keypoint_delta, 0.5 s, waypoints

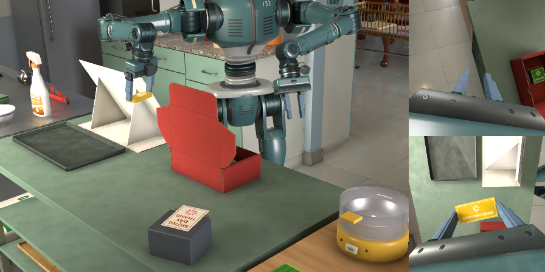R -233 540 1831, -16 98 12, 59 0 81, 87. L 277 612 1774, 10 92 -38, -97 1 -24, 32. Base. Camera 777, -1 36 93, 100 3 0

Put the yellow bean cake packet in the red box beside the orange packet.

R638510477495500519513500493 L500501502500499497500499497 B500500500
